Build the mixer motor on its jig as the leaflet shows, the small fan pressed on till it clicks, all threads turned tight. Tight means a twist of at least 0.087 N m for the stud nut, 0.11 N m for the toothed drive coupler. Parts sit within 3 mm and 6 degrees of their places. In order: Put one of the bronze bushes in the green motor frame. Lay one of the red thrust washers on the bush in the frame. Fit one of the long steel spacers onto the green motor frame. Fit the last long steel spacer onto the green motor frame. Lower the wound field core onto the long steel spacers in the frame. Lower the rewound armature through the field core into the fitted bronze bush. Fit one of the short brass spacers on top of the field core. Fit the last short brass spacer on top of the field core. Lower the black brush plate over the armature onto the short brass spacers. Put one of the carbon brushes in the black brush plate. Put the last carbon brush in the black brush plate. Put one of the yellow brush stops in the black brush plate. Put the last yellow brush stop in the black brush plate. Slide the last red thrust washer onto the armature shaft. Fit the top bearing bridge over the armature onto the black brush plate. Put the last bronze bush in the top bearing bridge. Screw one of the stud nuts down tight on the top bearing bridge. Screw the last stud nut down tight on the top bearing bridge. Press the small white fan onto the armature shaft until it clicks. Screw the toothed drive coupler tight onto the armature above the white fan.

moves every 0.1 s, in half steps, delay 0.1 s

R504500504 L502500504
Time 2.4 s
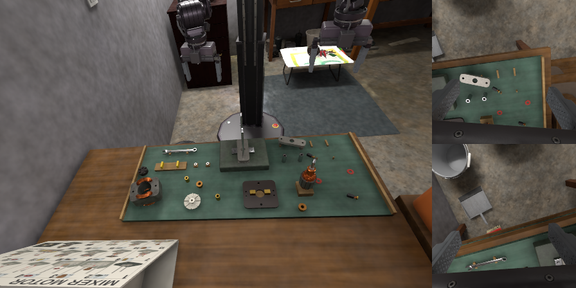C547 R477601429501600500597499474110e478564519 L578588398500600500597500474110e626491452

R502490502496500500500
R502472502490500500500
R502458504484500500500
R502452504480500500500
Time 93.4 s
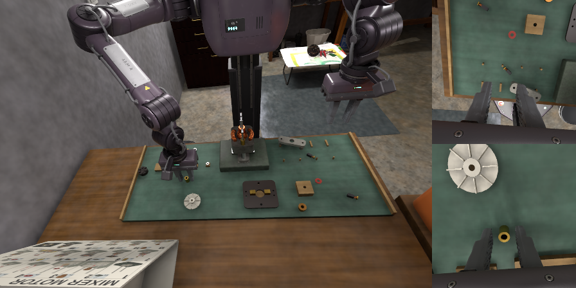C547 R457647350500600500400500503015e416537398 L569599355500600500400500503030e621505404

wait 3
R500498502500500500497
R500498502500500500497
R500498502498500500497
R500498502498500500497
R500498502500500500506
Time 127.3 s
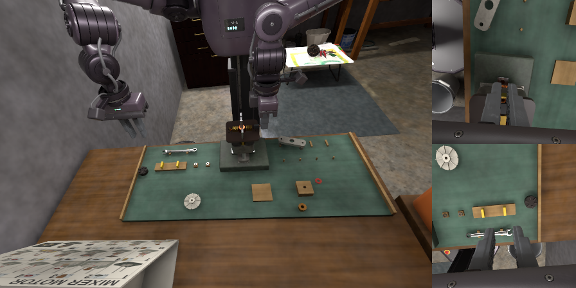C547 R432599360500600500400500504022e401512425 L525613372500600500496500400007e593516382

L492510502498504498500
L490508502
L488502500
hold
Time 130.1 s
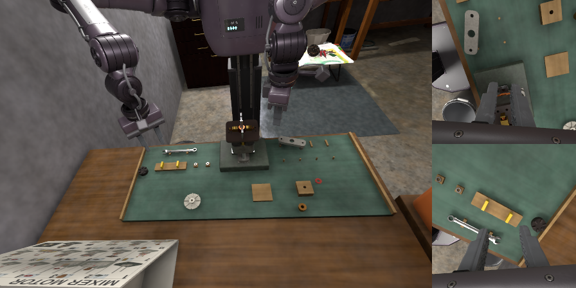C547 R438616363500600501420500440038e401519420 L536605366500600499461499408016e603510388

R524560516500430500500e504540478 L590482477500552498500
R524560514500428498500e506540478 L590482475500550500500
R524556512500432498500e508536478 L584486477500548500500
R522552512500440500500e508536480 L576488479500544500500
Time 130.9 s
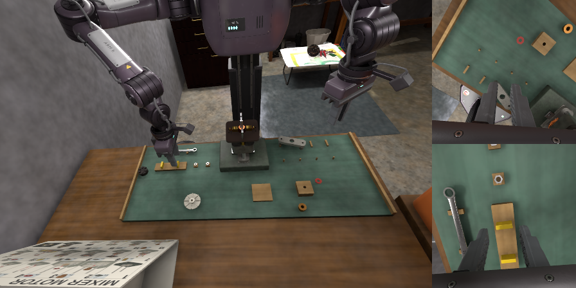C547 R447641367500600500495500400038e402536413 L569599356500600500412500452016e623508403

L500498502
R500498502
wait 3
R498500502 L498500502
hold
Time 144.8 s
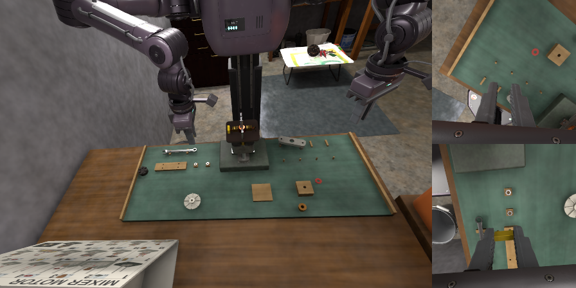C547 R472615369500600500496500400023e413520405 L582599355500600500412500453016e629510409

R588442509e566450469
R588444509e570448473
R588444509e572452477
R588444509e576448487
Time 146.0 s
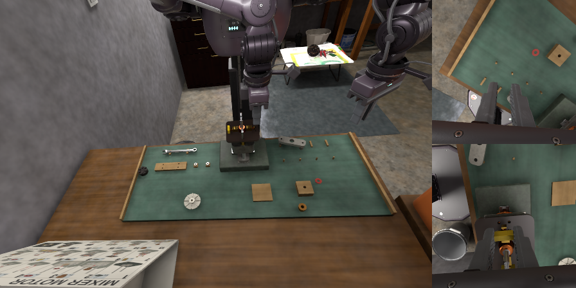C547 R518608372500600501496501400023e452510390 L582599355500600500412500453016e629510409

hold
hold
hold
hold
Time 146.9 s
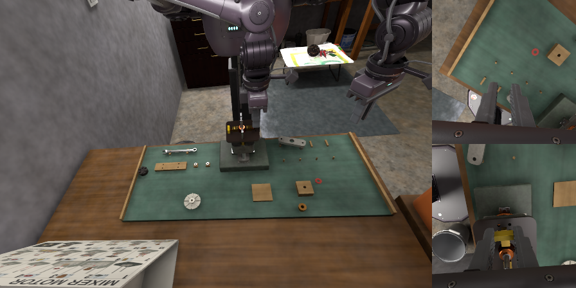C547 R518609372500600500497500400023e451510390 L582599355500600500412500453016e629510409

R500506502
R502514502498498500500
R502516502
R498514502
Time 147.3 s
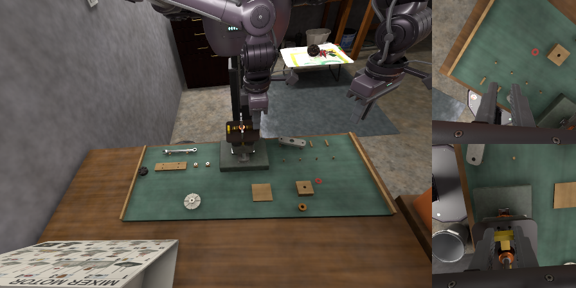C547 R519611372500600500498500400023e453511389 L582599355500600500412500453016e629510409

R496508502
R494502502
R496504502
R498506502
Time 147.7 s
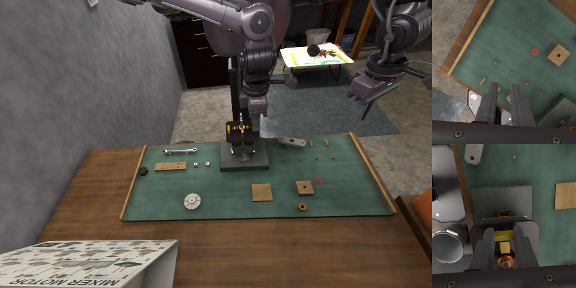C547 R518613372500600499498499400023e452512389 L582599355500600500412500453016e629510409

hold
R498500502
R498500502
hold
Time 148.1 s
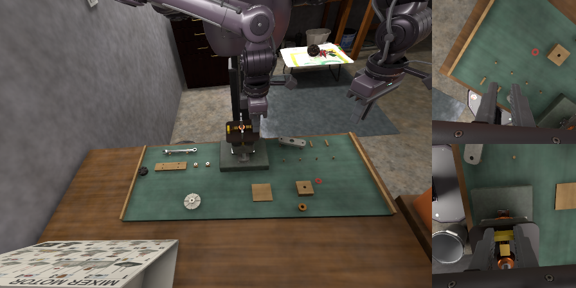C547 R518614372500600499498499400023e452513389 L582599355500600500412500453016e629510409

hold
R498502502
R498504502500500500510
R498504502500500500509
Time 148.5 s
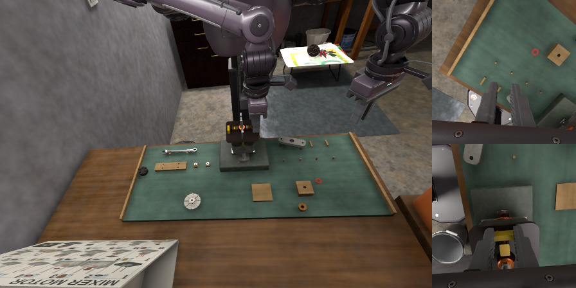C547 R518614372500600500498500400023e453513388 L582599355500600500412500453016e629510409

hold
hold
hold
hold
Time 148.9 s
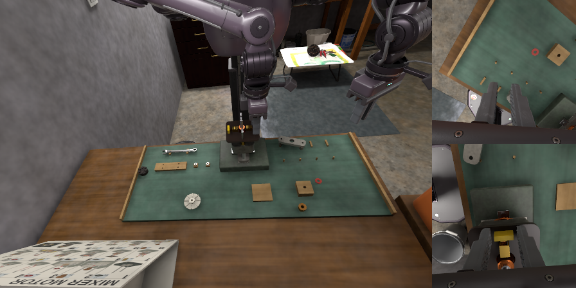C547 R518615372500600500498500400032e453513388 L582599355500600500412500453016e629510409

R498494504 L496502500498502500518
R498472504 L490518496498512500500
R496446502 L482538490500524498500
R490424500500504500500 L472558482500536498500
R476416498500510500500 L468572476500544500500e471532448
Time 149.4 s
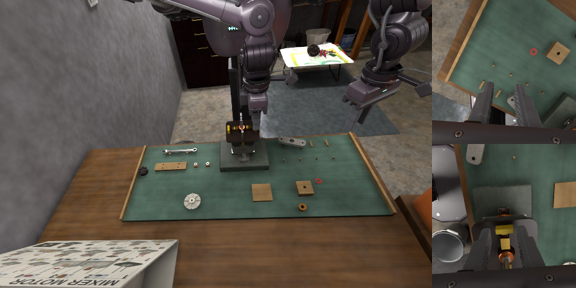C547 R518609372500600499498499400032e451510390 L580604353500600500408500462033e627511406

R444442491500522500500 L466580476500548500500e475552446
R414478485502534500500 L464582474498550500500e473558448
R398498483502540500500 L462582474498550500500e465554450
R396504483500542500500 L464580474500550500500
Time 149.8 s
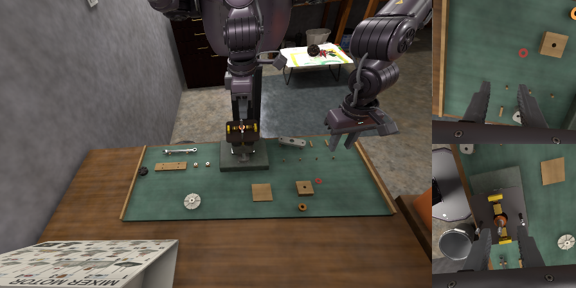C547 R507596370500600500481500402032e440505396 L572621348500600500400500497034e621521395

R396504485500542500500e432498537 L466574476498548502500
R398502485500542500500e441488545 L472566480498540502500e466548468
R400502485500542500500e442502541 L484552490498526500500e476546478
R400504483500542502500e444514537 L494538498498512500500
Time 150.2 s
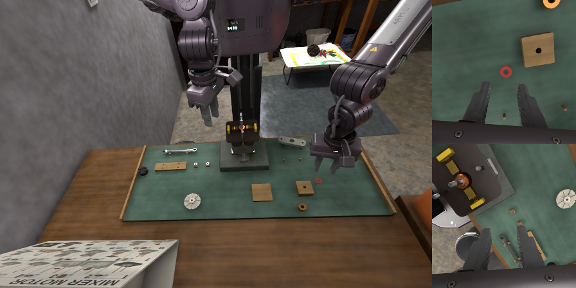C547 R483597366500600500450500413032e423505405 L565638342500600500405500532034e612530386

R398504483500542502500e448518535 L498518500
R398502483500540502500e450520535
R404502483500538500500e460518530 L500498502
R412504485500536500500
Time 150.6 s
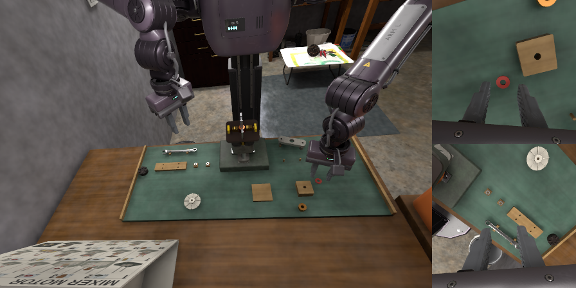C547 R458598362500600500423500436032e408510416 L564644342500600500407500537034e610534385

R432502489500528502500
R454500493500520502500
R478498496
R496498502
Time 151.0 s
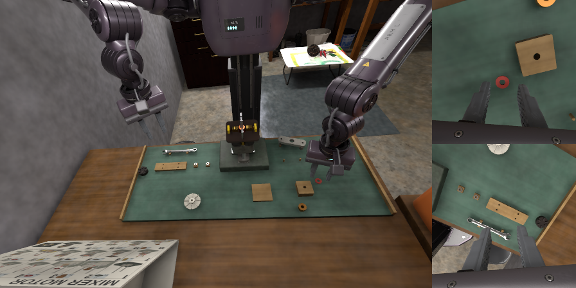C547 R444599359501600500412501453032e404512420 L564644342500600500407500537034e610534385

hold
hold
hold
hold
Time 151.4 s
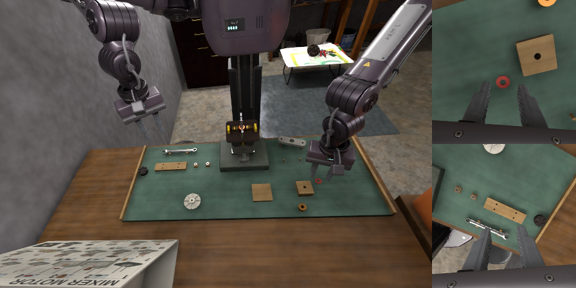C547 R444599359500600500412500452032e404512420 L564644342500600500407500537034e610534385

R502498502 L502498502
R504498502 L504500502
hold
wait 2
L500514502
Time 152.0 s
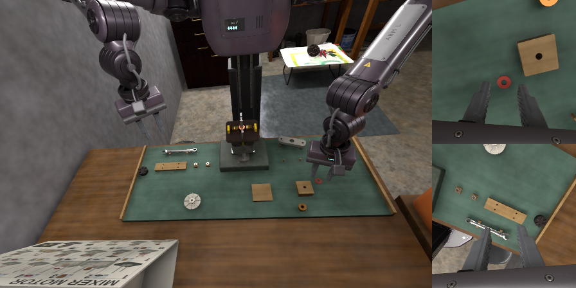C547 R444599359500600500412500452032e404512420 L564644342500600500407500537034e611534385

L500528504502500500500
L500530504
R502498502 L500522500
L500512502
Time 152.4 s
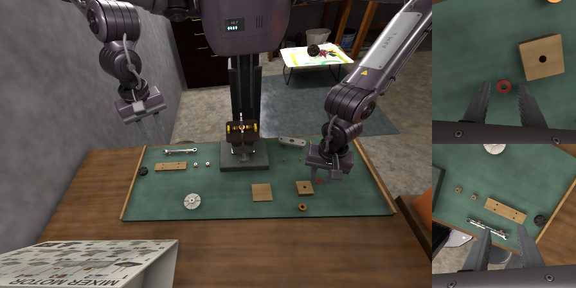C547 R444599359500600500412500452032e404512419 L564650342500600501407500537034e609537383

L502504502
hold
hold
L502500502500500500483
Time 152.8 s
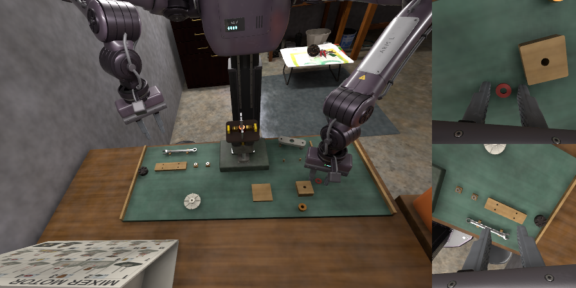C547 R444599359500600500412500452032e404512419 L564651342500600501407500537034e609538383

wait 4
L500500502
hold
hold
L490478508500498500500
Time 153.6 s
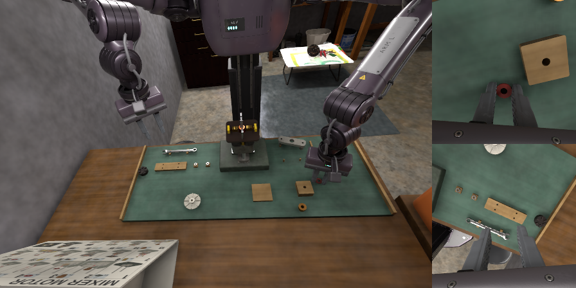C547 R444599359500600500412500452032e404512419 L564651342500600501407500537019e609538383

L476454514500496498500
L456436523498494498500
L440426533498490498500
L434424537500488496500
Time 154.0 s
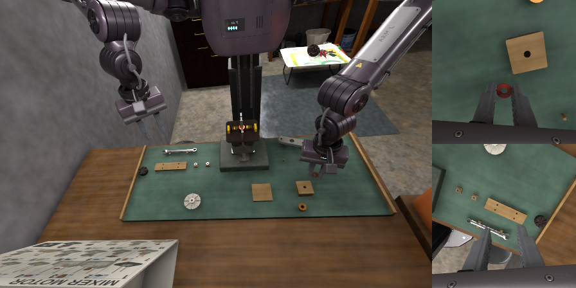C547 R444599359500600500412500452032e404512419 L557640345501600500406501533019e608532384

L432426537500488496500
R500500502 L432428537500488496500e460464488
L432428537500488496500e450452491
L430430539500488496500e442446493
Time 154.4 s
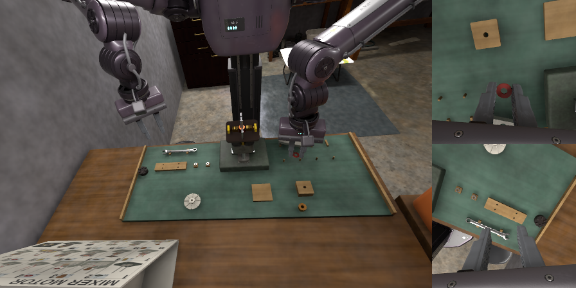C547 R444599359500600500412500452032e404512420 L542623354504600499403504524019e600523382

L428430541500488498500e438440499
L428432539500488498500e434440503
L430432539500488496500e428442509
L430432539500488496500e426436519
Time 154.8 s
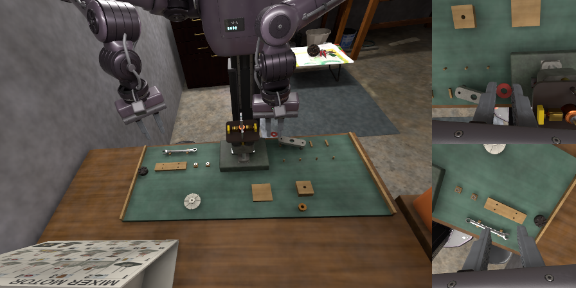C547 R444599359500600500412500452032e404512419 L526608362507600499401507515019e586509383

L430434539500488498500e428442523
L434448539500488498500e432460519
L440470535500488498500e434472519
L464504520e452494507
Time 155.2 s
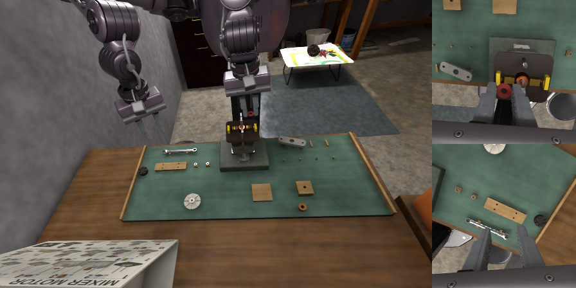C547 R444599359500600500412500452032e404512419 L512596370509600499401509506019e574500387

L488528508502498500500
L500524502
hold
hold
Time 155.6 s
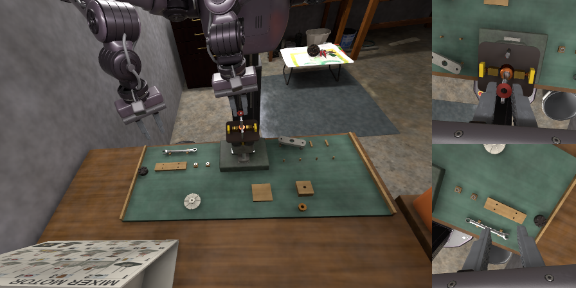C547 R444599359500600500412500452032e405512419 L507599372510599500401510503019e568500388

hold
hold
hold
L504510500498500500500
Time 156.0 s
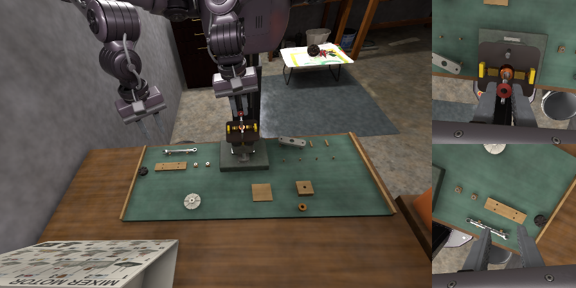C547 R444599359500600500412500452032e404512419 L507599373510600500401510503019e568500388

L504520502498500498500
L502524502
L502522502
L502520502
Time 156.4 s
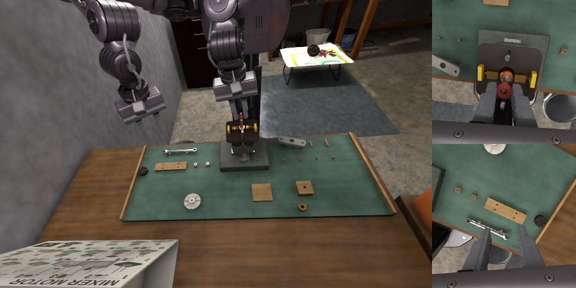C547 R444599359500600500412500452032e405512419 L507604372511599499401511503019e567503386

L502518502
hold
L502504504500500500497
hold
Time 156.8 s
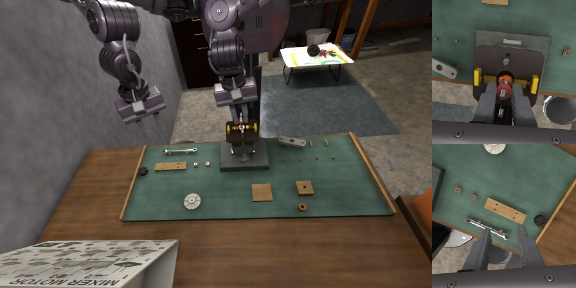C547 R444599359500600500412500452032e404512419 L507607372511599499401511503019e566504386

hold
hold
hold
hold
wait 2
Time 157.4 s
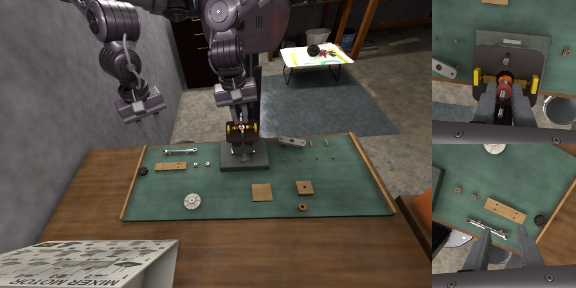C547 R444599359500600500412500452032e404512419 L507607372511599499401511503018e566504385

hold
L504498502
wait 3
L502506502
L502512504
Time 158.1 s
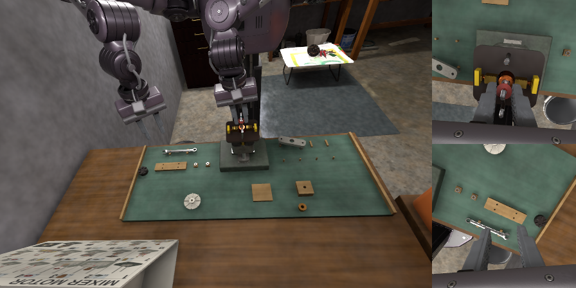C547 R444599359500600500412500452032e404512419 L507607372511599499401511503018e566504385

L502514502
L502514502
L504514502
L504512502
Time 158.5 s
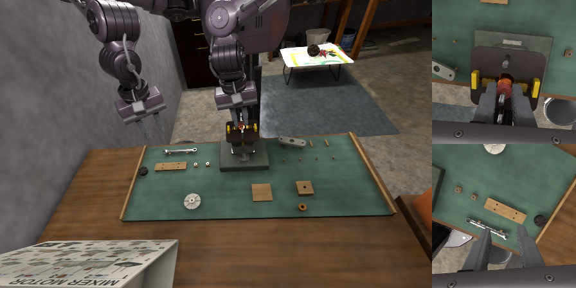C547 R444599359500600500412500452032e404512419 L507610372511599499401511503018e565506384

L502506502
hold
L502500504
hold
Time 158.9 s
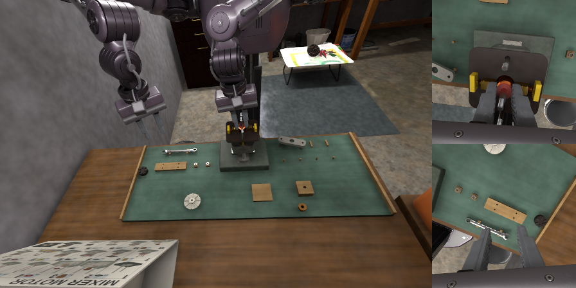C547 R444599359500600500412500452032e404512419 L507611372511599499401511503018e565507384

L502500502500500502510
hold
hold
hold
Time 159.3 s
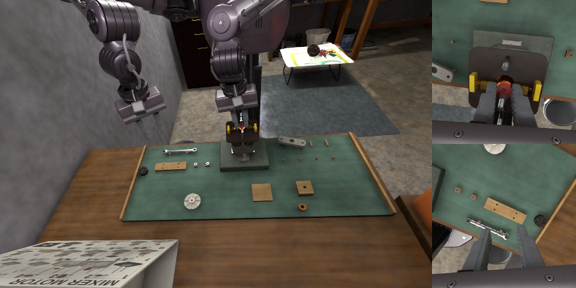C547 R444599359500600500412500452032e404512419 L507612372510599499401510503024e566507384

L502494502
L502474502
L502450502
L506434504500498500500e508464520
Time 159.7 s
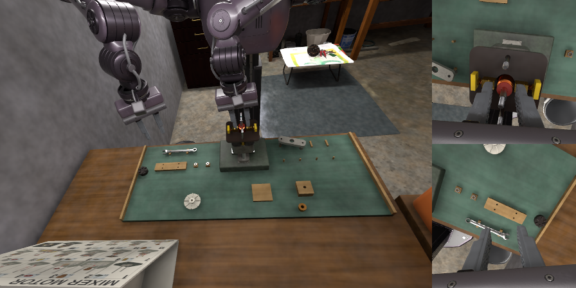C547 R444599359500600500412500452032e404512419 L507608372510599499401510503028e567504385

L514428506500490500500
L546440511500466502500
L576464517500444504500
L586504517500438506500
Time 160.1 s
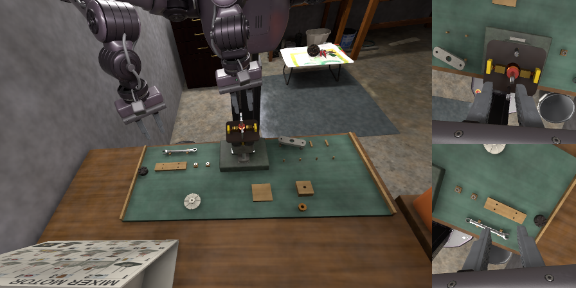C547 R444599360500600500412500452032e404512419 L511595374510600500401510491028e574499388

L578542517498442506516
L568568517498448504500e564542493
L558578515498452502500
L556582513498456502500
